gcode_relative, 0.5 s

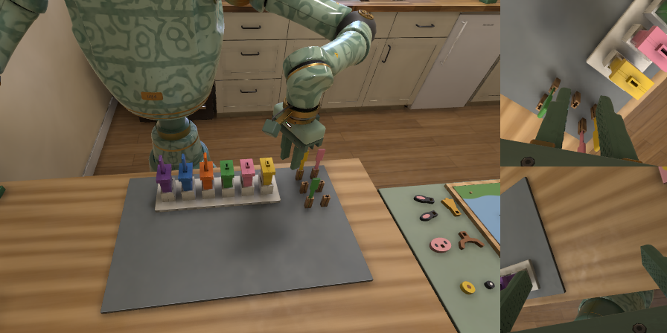R 427 -278 246, 30 37 -88, 0 -92 -39, 110. L 394 366 182, 0 0 -100, -86 -51 1, 27. Base. Camera 850 251 626, -69 4 -72, 1 100 4

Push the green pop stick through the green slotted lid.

T2 G91 G1 X9.9 Y64.0 Z-30.2 A-0.2 B0.3 C-21.1 S27.2
